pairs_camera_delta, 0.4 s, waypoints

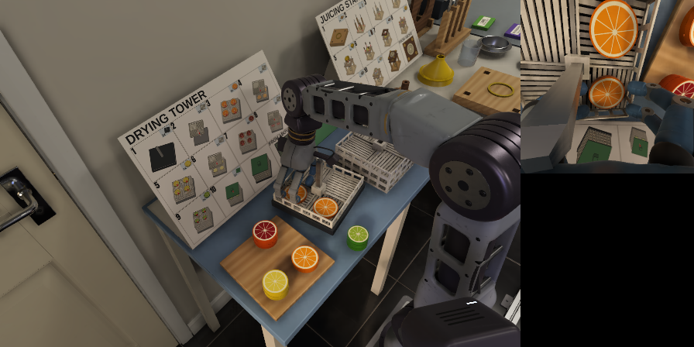R 86 41 905, -2 78 62, -48 54 -69, 51, tips 19 -33 133, 18 34 134, -18 35 134, -18 -34 133. Camera 1538, -9 -68 -73

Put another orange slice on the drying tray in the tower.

position x=-7 y=-18 z=-32 grip=+1 thumb thumb_x=+0 thumb_y=+0 thumb_z=+0 index index_x=+0 index_y=+0 index_z=+0 middle middle_x=+0 middle_y=+0 middle_z=+1 ring ring_x=+0 ring_y=+0 ring_z=+0
